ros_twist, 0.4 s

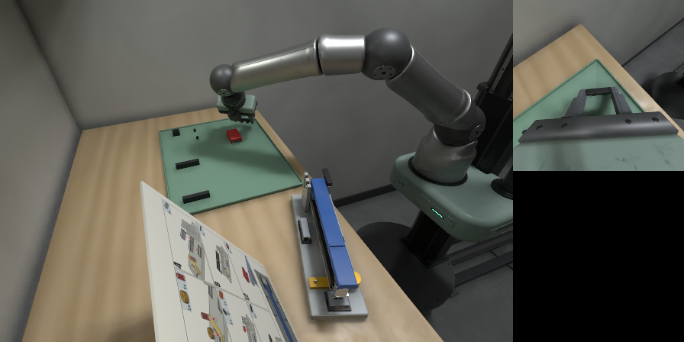R 559 -339 40, -35 -50 -79, -82 58 0, 47. Camera 801 447 469, -26 -74 -62, -94 35 -2

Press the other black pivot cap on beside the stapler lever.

twist: {linear: {x: 0.005, y: 0.003, z: -0.020}, angular: {x: -0.49, y: 0.27, z: 0.55}}
gripper: {position: 0.039}
